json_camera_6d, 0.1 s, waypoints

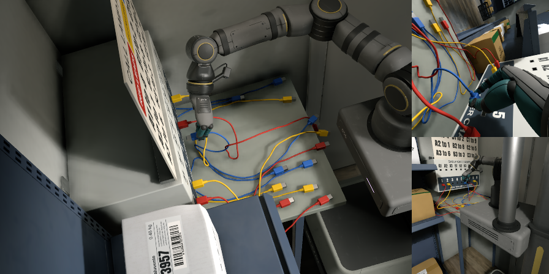R -16 -8 1072, -21 58 79, 20 81 -55, 4, tips 13 27 105, 13 49 106, 5 37 54. Base. Camera 1883, -17 -52 -84
{"arm": {"position": [-0.016, -0.008, 1.072], "rotation": [0.958, -0.043, 0.283, 0.199, 0.812, -0.548], "gripper": 0.004, "thumb": [0.013, 0.027, 0.105], "index": [0.013, 0.049, 0.106], "middle": [0.005, 0.037, 0.054]}, "base": [0.000, 0.000, 0.000]}

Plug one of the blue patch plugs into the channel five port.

{"arm": {"position": [-0.020, -0.007, 1.073], "rotation": [0.958, -0.037, 0.285, 0.207, 0.779, -0.592], "gripper": 0.000, "thumb": [0.013, 0.043, 0.099], "index": [0.016, 0.032, 0.100], "middle": [0.005, 0.037, 0.053]}, "base": [0.000, 0.000, 0.000]}
